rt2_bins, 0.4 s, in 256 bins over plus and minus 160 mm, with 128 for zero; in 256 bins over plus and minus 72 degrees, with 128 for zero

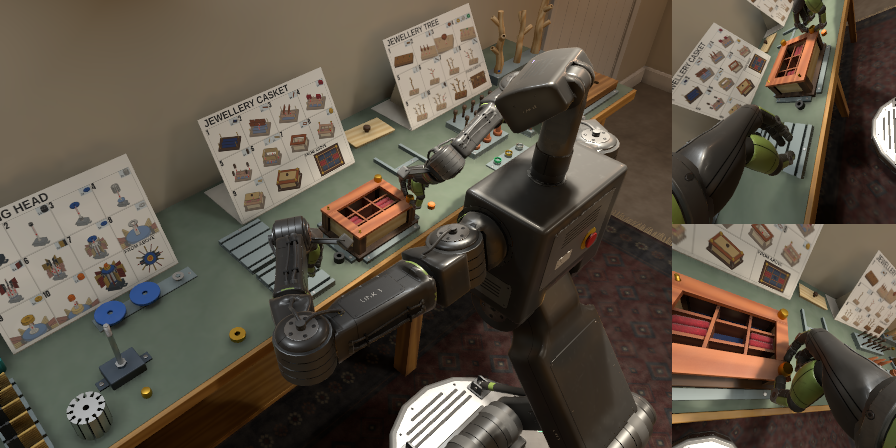R 415 -91 80, 5 8 -100, 93 -38 1, 14, tips 18 26 107, 18 66 108, 7 45 62, -10 43 56, -22 41 51. L 370 279 125, -1 -1 -100, -64 77 0, 13, tips 15 -33 124, 23 -61 125, 6 -61 126, -9 -40 66, -21 -39 59. Base. Camera -391 886 1125, 56 -50 -67, -67 -74 -1

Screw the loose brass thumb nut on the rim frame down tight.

0 128 128 128 122 123 207 218 128 128 128 127 129 128 128 127 134 128 127 133 128 126 132 128 128 128 128 128 128 219 128 128 128 128 128 128 128 128 128 128 128 128 128 128 128 128 128 128
